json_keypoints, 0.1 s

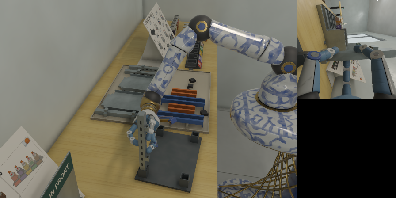R 523 366 148, -9 100 0, 57 5 82, 38, tips 0 -32 147, 31 12 147, -14 9 143. Base. Camera 369 1009 749, 17 -82 -55, -98 -20 0
{"arm": {"points": [533.0, 246.5, 148.0, 506.0, 364.5, 123.6, 539.3, 367.6, 171.6], "thumb": [0.0, -32.0, 146.9], "index": [30.7, 12.2, 147.3], "middle": [-14.3, 8.6, 143.1]}, "base": [0.0, 0.0, 0.000]}

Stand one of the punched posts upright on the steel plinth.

{"arm": {"points": [532.9, 242.7, 147.9, 506.0, 360.7, 123.5, 539.2, 363.8, 171.4], "thumb": [0.0, -31.8, 146.8], "index": [30.1, 12.2, 147.2], "middle": [-13.8, 7.9, 143.1]}, "base": [0.1, 0.0, 0.000]}
